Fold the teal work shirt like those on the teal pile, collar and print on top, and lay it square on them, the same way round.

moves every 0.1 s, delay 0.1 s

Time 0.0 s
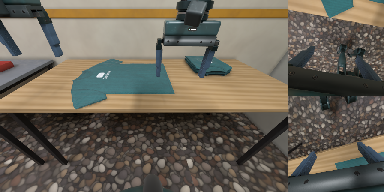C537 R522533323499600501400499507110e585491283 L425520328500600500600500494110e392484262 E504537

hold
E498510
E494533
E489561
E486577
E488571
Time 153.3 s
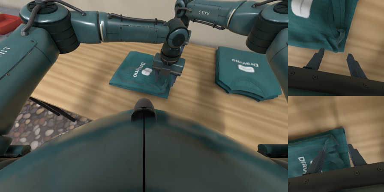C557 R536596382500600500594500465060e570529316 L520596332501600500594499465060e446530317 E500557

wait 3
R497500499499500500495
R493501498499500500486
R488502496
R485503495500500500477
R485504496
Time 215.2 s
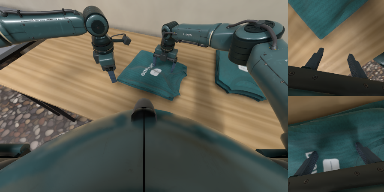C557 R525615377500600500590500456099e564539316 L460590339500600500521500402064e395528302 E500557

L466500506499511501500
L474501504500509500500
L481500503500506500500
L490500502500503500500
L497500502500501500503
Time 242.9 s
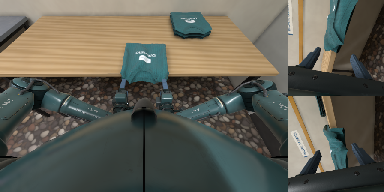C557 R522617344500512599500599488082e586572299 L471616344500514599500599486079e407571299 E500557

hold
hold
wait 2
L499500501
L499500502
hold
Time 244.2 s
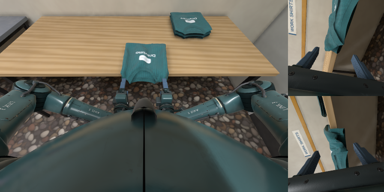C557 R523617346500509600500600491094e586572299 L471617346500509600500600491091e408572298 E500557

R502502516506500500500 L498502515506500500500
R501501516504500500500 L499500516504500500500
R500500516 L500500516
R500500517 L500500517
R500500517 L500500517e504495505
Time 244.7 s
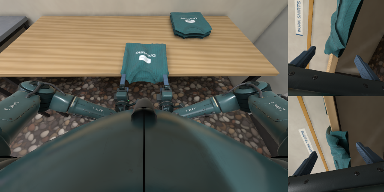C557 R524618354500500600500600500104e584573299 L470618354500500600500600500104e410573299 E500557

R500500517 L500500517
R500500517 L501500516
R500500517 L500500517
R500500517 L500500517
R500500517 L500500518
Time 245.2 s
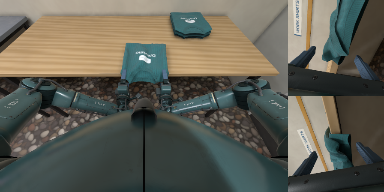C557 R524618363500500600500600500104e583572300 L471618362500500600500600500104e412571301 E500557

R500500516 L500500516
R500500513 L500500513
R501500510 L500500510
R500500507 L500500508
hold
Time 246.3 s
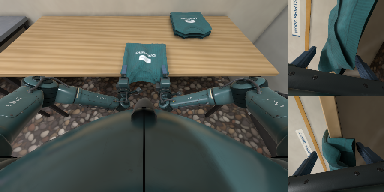C557 R524618371500500600500600500101e581571302 L470618371500500600500600500101e413571302 E500557

R500496500 L500495500
R500497500499501500497 L499496500500500500497
R500497499 L500496499
R500498497500500500497 L500497496500500500497
R501499495 L500498495
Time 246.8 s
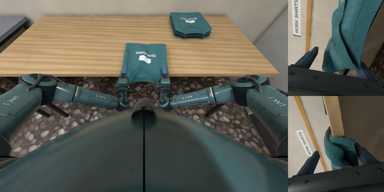C557 R524616371500501600500600499088e581570302 L470616371500500600500600500088e413569303 E500557

R500500494 L500499494
R500501493500500500497 L500500494500500500497
R500500494 L500500494
R500499494500500500497 L500499495500500500497
R500499494 L500499495
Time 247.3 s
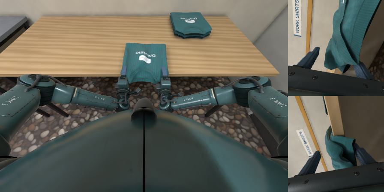C557 R524616368500500600500600500082e582570302 L470615368500500600500600500082e412569302 E500557

R500499494 L500499495
R500498495500500500497 L500499495500500500496
R500497495 L500499496
R500497495500500500491 L500499496500500500492
R500497495 L500498496
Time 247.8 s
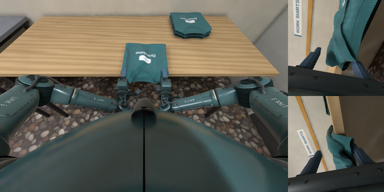C557 R524615365500501600500600499075e584570301 L470615365500500600500600500074e411569302 E500557

R500497495500500500491 L500497497500500500491
R500496495 L500496498
R500495497500500500490 L501495498500500500490
R500494498 L500495498
R500494499 L500494499
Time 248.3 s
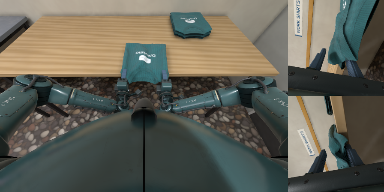C557 R524613363500501600500600499051e585570301 L471613364500500600500600500051e410569302 E500557

R500495500501500500497 L500495500500500500497
R500497501 L500497501
R500499502e498497503
R500500504 L500500502
R499500506 L500500503
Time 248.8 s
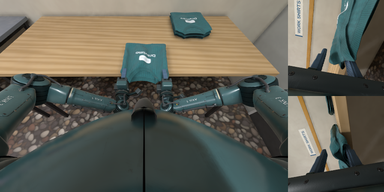C557 R524611363500500600500600500048e585568301 L471611364500500600500600500048e409568302 E500557

R500500506 L500500503
R500500504499501500497 L500500502500500500497
R500500502
R500500501500500500500
hold
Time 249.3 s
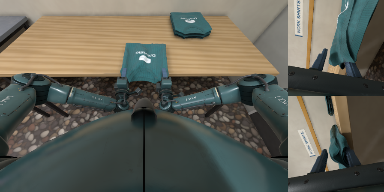C557 R524611365501501600500600499045e584568302 L470611365500500600500600500045e409568302 E500557

hold
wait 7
R500500500500500500491 L500500500500500500491
R500501500 L500502501
R500503500500500500483 L500504501500500500485
R500505500 L500505501e504501501
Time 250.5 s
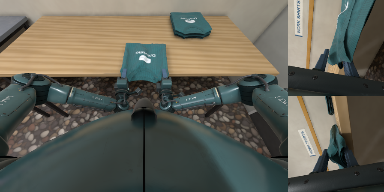C557 R524611365500500600500600500036e585568302 L470611365500500600500600500036e409568302 E500557

R500506500500500500490 L500505500500500500490e504501501
R500506500500500500490 L500506500501500500490e504502501
R500506500500500500491 L500507500500500500491
R500506500500500500492 L500506500500500500492
R500505500500500500495 L500504500
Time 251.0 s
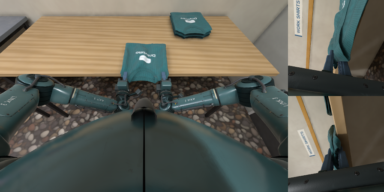C557 R524614365500500600500600500010e584569302 L471614365500500600500600500009e411569302 E500557

R499503500500500500495 L500503500
hold
L500501500
hold
R500501500
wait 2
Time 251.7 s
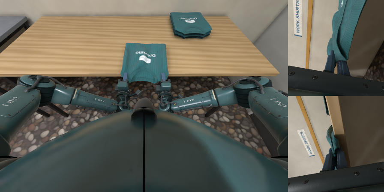C557 R524616365500500600500600500008e583570301 L471616365500500600500600500008e412570302 E500557

R500500500
R500499500 L500499500
R500495501498500500500 L499495501498500500500
R501490501496499500500 L499489501496499500500
R501483502495499500500 L499483502494499500500
R501479503494500500500e511481504 L500479503493500500500
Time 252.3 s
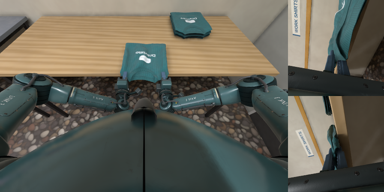C557 R524613365500504600500600496008e585569302 L470613365499503600500600497008e410568302 E500557

R500477504493500500500e510479505 L499477504493500500500
R500476505493500500500e510479504 L500477504494500500500
R501477505494500500500e509482503 L500477505495500500500
R501478506495500500500 L500477506495500500500
R500478507495500500500 L500477507495500500500
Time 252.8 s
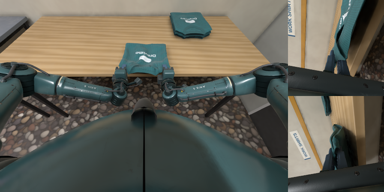C557 R524601368499515599500599485008e590559303 L470601368500515599500599485008e405559304 E500557

R500478508495500500500 L500477508496500500500
R500478509496500500500 L500478509496500500500e495481503
R501478510496500500500 L500478509496500500500e495480503
R500478510495500500500 L500477510496500500500
R500479510495500500500 L500478510495500500500
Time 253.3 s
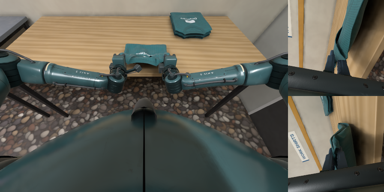C557 R524590372499523597500597477008e593551304 L470590372500523597500597477008e402550305 E500557

R500479511495500500500 L499478511495500500500
R501479511495500500500e500481503 L500478511496500500500
R500479511496500500500 L500478511496500500500
R500479511496500500500 L500478511496500500500
R501479511495500500500 L499478511495500500500
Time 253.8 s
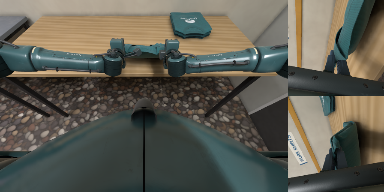C557 R524579378499531595500595469008e594542306 L470578378500531595500595469008e400542306 E500557

R501478511495500500500 L500478511495500500500e501480502
R500478510496500500500 L500477511497500500500
R500478510 L500477510498500500500
R500478511498501500500 L500477511498500500500
R500478512 L500477512
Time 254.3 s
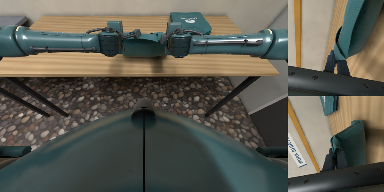C557 R525567383499536593500593464008e594534306 L470566383500537593500593463008e400533306 E500557

R500479512499500500500e498486501 L500478512
R500478512e497485501 L499478512499500500500
R501478512499500500500 L499477512
R500479512 L500477512
R501477512499500500500 L500477512499500500500
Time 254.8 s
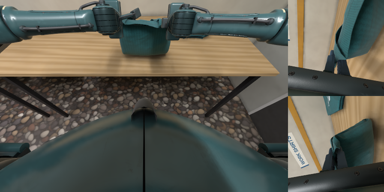C557 R525556390500538592500592462008e593527307 L470554390500539592500592461008e402527307 E500557

R500478511499500500500 L500477511
R500477511499500500500 L500477510
R500478510 L500477509499500500500e506486501
R501477508499500500500 L500477509e505485500
R501477507 L500476507
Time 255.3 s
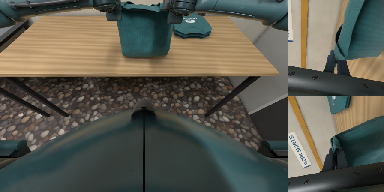C557 R525545395499540592500592460008e590522307 L470543395500541591500591459008e404521307 E500557

R500477506 L500476506
R500477505 L499475505501500500500
R500475504501500500500 L499475505
R500475504 L500474504502500500500
R500475504502500500500e496488499 L500474503
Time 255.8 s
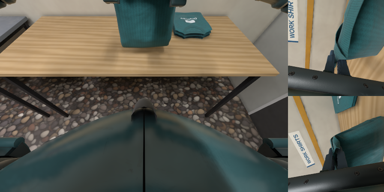C557 R525532398499540592500592460008e589517307 L470530398500540592500592460008e406515307 E500557

R500475503e496486498 L500475503502500500500
R500478502502500500500 L500476502502500500500
R500481502 L500481501502500500500
R500486501501500500500 L500485501
R500490500 L500490501
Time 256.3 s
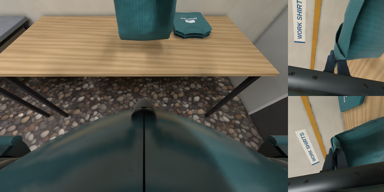C557 R525521399499537593500593463008e587511307 L470518399500537593500593463008e408511307 E500557

R501495500 L500494500
hold
hold
R500500500
hold
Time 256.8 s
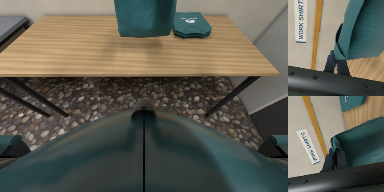C557 R525519399499537593500593463008e587511306 L470516399500537593500593463008e408510306 E500557

hold
hold
hold
hold
hold
B501500500
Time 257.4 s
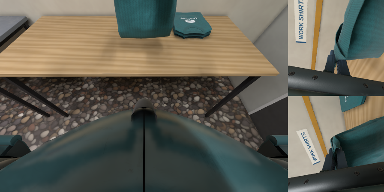C557 R525519399499537593500593463008e587511306 L470516399500537593500593463008e408510306 E500557

hold
B501499500
B501499500
B502498500
B502498500
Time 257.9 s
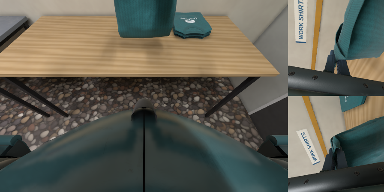C557 R525519399499537593500593463008e587511306 L470516399500537593500593463008e408510307 E500557

B503498500
B503498500
B504497500
B504496500
B504496500
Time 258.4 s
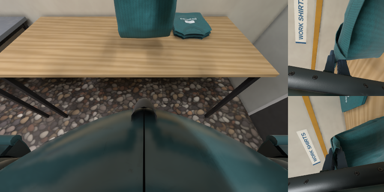C557 R525519399499537593500593463008e587511307 L470516399500537593500593463008e409510307 E500557

B504496500
B505496500
B505495500
B506495500
B506495500
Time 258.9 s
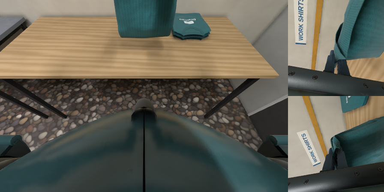C557 R525519399499537593500593463008e587511306 L470516399500537593500593463008e408510306 E500557

B506495500
B507494500
B507494500
B508493500
B508493500
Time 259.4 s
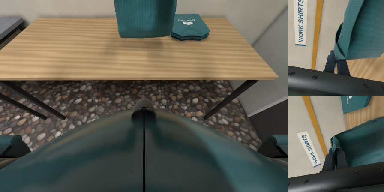C557 R525519399499537593500593463008e587511306 L470516399500537593500593463008e408510307 E500557

B508493500
B508493500
B509492500
B509492500
B509492500
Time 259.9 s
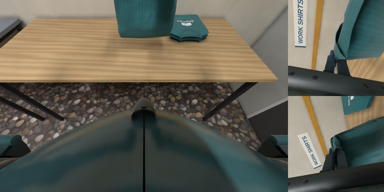C557 R525519399499537593500593463008e587511307 L470516399500537593500593463008e409510307 E500557

B510492500
B510491500
B510491500
B510491500
B511491500
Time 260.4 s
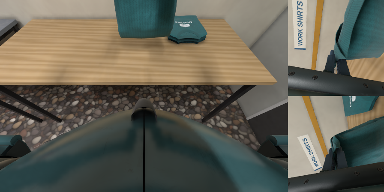C557 R525519399499537593500593463008e587511306 L470517399500537593500593463008e408510306 E500557

B511490500
B512490500
B512490500
B512490500
B512489500
